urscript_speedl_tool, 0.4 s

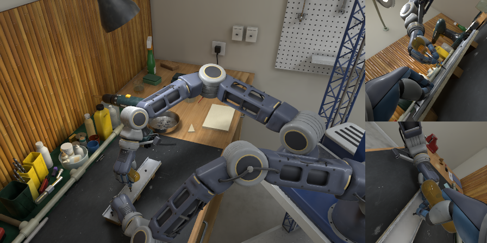R -182 715 649, 7 100 -1, -43 2 -90, 0, tips 18 35 102, 17 47 105, 4 36 103, -9 38 101. L -208 752 583, -41 74 53, 44 68 -59, 0, tips 12 -41 102, 18 -44 106, 4 -43 106, -10 -38 102. Camera 787, -1 59 81, 100 1 0

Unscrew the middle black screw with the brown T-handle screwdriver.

speedl(in_tool([0.005, -0.002, -0.053, 0.01, 0.00, 0.14]), a=5) # right
rq_move(255) # right
set_thumb([0.000, 0.000, 0.000]) # right
set_index([0.000, 0.000, 0.000]) # right
set_middle([0.000, 0.000, 0.000]) # right
set_ring([0.000, 0.000, 0.000]) # right
speedl(in_tool([0.001, -0.001, 0.001, 0.00, 0.00, 0.00]), a=5) # left
rq_move(255) # left
set_thumb([0.000, 0.000, 0.000]) # left
set_index([0.000, 0.000, 0.000]) # left
set_middle([0.000, 0.000, 0.000]) # left
set_ring([0.000, 0.000, 0.000]) # left
